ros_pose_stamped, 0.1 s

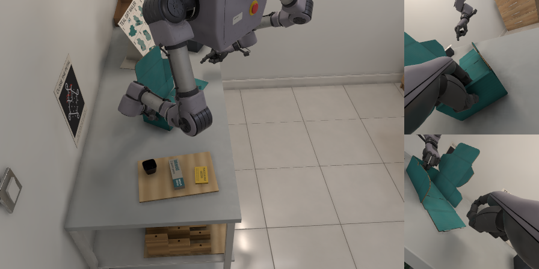R 264 -284 75, 30 41 -86, 53 67 51, 0, tips 33 78 94, 26 110 121, 5 40 64, -11 38 59, -27 37 54. L 220 154 61, 4 -21 -98, -19 96 -21, 3, tips 15 -36 124, 21 -54 126, 5 -54 125, -12 -43 55, -28 -40 51. Base. Camera -653 885 1110, 45 -53 -72, -77 -64 -2
right_pose: {position: {x: 0.2642, y: -0.2840, z: 0.0750}, orientation: {x: 0.315, y: 0.911, z: 0.253, w: 0.079}}
right_gripper: {position: 0.0000}
right_thumb: {thumb_x: 0.0325, thumb_y: 0.0781, thumb_z: 0.0944}
right_index: {index_x: 0.0265, index_y: 0.1105, index_z: 0.1215}
right_middle: {middle_x: 0.0050, middle_y: 0.0405, middle_z: 0.0639}
right_ring: {ring_x: -0.0112, ring_y: 0.0375, ring_z: 0.0587}
right_little: {little_x: -0.0269, little_y: 0.0365, little_z: 0.0544}
left_pose: {position: {x: 0.2199, y: 0.1539, z: 0.0607}, orientation: {x: -0.099, y: 0.989, z: -0.105, w: 0.012}}
left_gripper: {position: 0.0029}
left_thumb: {thumb_x: 0.0145, thumb_y: -0.0360, thumb_z: 0.1235}
left_index: {index_x: 0.0210, index_y: -0.0537, index_z: 0.1256}
left_middle: {middle_x: 0.0050, middle_y: -0.0540, middle_z: 0.1248}
left_ring: {ring_x: -0.0118, ring_y: -0.0426, ring_z: 0.0553}
left_little: {little_x: -0.0278, little_y: -0.0404, little_z: 0.0512}
base: {forward: 0.0000, left: 0.0000, turn_left: 0.000}

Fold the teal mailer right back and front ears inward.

right_pose: {position: {x: 0.2640, y: -0.2850, z: 0.0910}, orientation: {x: 0.315, y: 0.912, z: 0.252, w: 0.078}}
right_thumb: {thumb_x: 0.0333, thumb_y: 0.0774, thumb_z: 0.0949}
right_index: {index_x: 0.0264, index_y: 0.1106, index_z: 0.1216}
right_middle: {middle_x: 0.0050, middle_y: 0.0405, middle_z: 0.0638}
right_ring: {ring_x: -0.0110, ring_y: 0.0375, ring_z: 0.0589}
right_little: {little_x: -0.0267, little_y: 0.0366, little_z: 0.0543}
left_pose: {position: {x: 0.2176, y: 0.1534, z: 0.0507}, orientation: {x: -0.100, y: 0.990, z: -0.103, w: 0.009}}
left_gripper: {position: 0.0000}
left_thumb: {thumb_x: 0.0209, thumb_y: -0.0745, thumb_z: 0.1024}
left_index: {index_x: 0.0190, index_y: -0.0318, index_z: 0.1150}
left_middle: {middle_x: 0.0050, middle_y: -0.0345, middle_z: 0.1130}
left_ring: {ring_x: -0.0116, ring_y: -0.0422, ring_z: 0.0557}
left_little: {little_x: -0.0274, little_y: -0.0397, little_z: 0.0507}
